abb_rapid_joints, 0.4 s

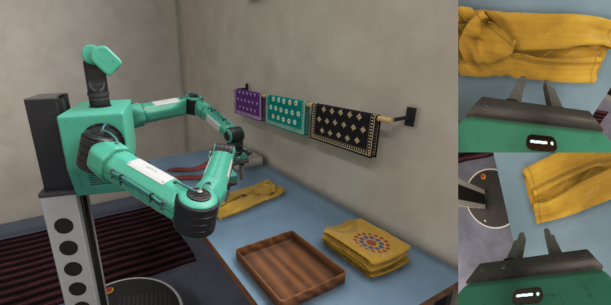R joints 71 50 -78 123 -94 82 -34, 458 -150 102, -6 25 -97, 97 25 0, 41. L joints 95 28 -107 98 92 -70 -3, 584 73 83, 2 -8 -100, -96 -30 0, 40. Torso joints 606. Base. Camera 278 -1190 637, 20 93 -31, 98 -22 -3
T_ROB_R: MoveAbsJ [71.2,50.2,-78.0,122.9,-93.6,81.6,-33.6], vmax, fine, tool0;
T_ROB_R: g_MoveTo 40.9;
T_ROB_L: MoveAbsJ [94.5,27.7,-106.9,98.3,92.1,-69.9,-3.1], vmax, fine, tool0;
T_ROB_L: g_MoveTo 39.6;
Set_torso [605.7];
Set_base [0.0,0.0,0.0];

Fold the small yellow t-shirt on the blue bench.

T_ROB_R: MoveAbsJ [70.5,49.0,-78.7,123.0,-95.0,81.0,-32.5], vmax, fine, tool0;
T_ROB_L: MoveAbsJ [95.1,29.1,-106.7,111.0,88.3,-66.4,7.9], vmax, fine, tool0;
Set_torso [607.8];
